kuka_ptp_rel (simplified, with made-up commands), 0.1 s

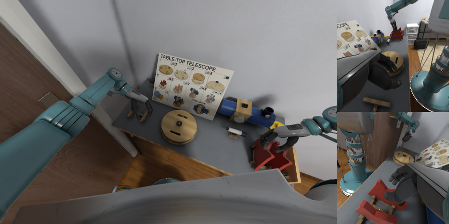R joints -27 65 19 83 113 -86 -75, 234 -474 131, -36 21 -91, 50 87 1, 34, tips 15 22 124, 24 71 125, 6 71 125. L joints 64 7 -53 33 94 -96 -60, 460 77 141, -58 0 -82, 0 100 0, 30, tips 15 -24 124, 24 -69 125, 6 -69 125. Torso joints 332. Base. Camera 130 -9 654, 55 -7 -83, -13 -99 0

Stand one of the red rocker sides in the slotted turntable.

R: GRIP(33.9)
L: PTP_REL {A1 0.02, A2 -0.02, A3 0.00, A4 -0.05, A5 0.00, A6 0.00, A7 -0.02}
L: GRIP(30.5)
